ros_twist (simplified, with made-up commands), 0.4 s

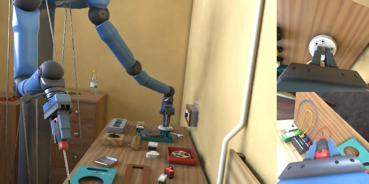R 520 -377 222, 54 -20 -82, -81 14 -57, 33. L 291 701 35, 0 0 -100, 81 59 0, 17. Base. Camera 1152 -934 489, -55 82 -14, 82 57 9

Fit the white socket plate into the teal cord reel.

right_twist: {linear: {x: 0.000, y: 0.000, z: 0.000}, angular: {x: 0.00, y: 0.00, z: 0.00}}
right_gripper: {position: 0.000}
left_twist: {linear: {x: 0.001, y: 0.000, z: 0.040}, angular: {x: 0.00, y: 0.00, z: 0.00}}
left_gripper: {position: 0.000}
cmd_vel: {linear: {x: 0.000, y: 0.000}, angular: {z: 0.000}}
